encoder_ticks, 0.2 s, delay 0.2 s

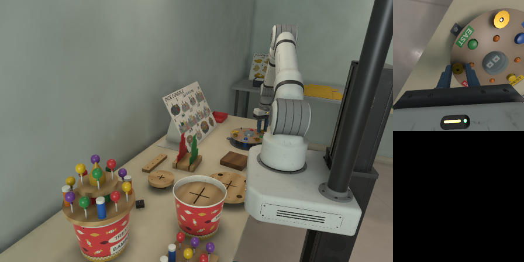R joints 86 52 92 0 36 152, 100 -587 68, 1 0 -100, 86 52 0, 30. Torso joints 541. Base. Camera 196 877 642, 17 -91 -39, -98 -20 4
3029,2639,3093,2053,2457,3781,30,541,0,0,2048

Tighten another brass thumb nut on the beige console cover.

3029,2641,3090,2054,2463,3178,30,541,0,0,2048
